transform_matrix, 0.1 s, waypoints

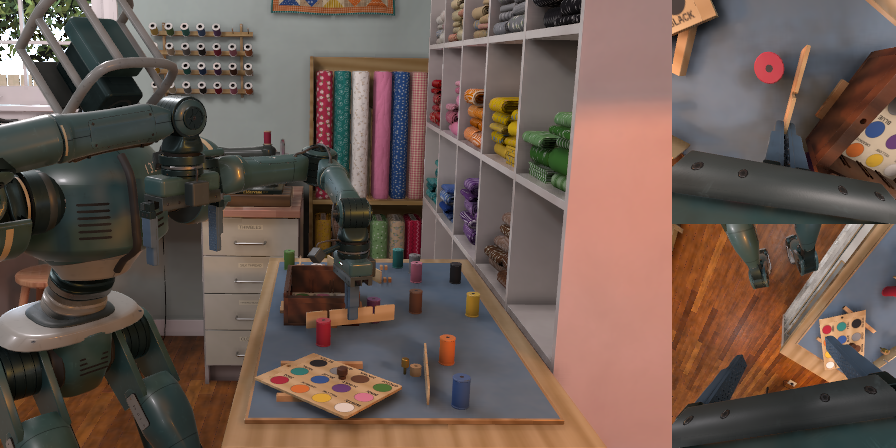R 351 -39 267, 0 0 -100, 0 100 0, 110. L 357 369 58, 0 0 -100, -85 52 0, 3. Base. Camera 1251 -718 560, -64 74 -22, 75 66 1
right matrix: -1.000 0.001 0.001 0.351 0.001 1.000 0.001 -0.039 -0.001 0.001 -1.000 0.267; gripper: 0.110
left matrix: -0.519 -0.855 0.001 0.357 -0.855 0.519 0.000 0.369 0.000 -0.001 -1.000 0.058; gripper: 0.003
base: 0.000 0.000 0.000

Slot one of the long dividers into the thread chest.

right matrix: -1.000 0.001 0.001 0.350 0.001 1.000 0.001 -0.039 -0.001 0.001 -1.000 0.268
left matrix: -0.329 -0.944 0.004 0.334 -0.944 0.329 0.001 0.385 -0.002 -0.003 -1.000 0.121; gripper: 0.000
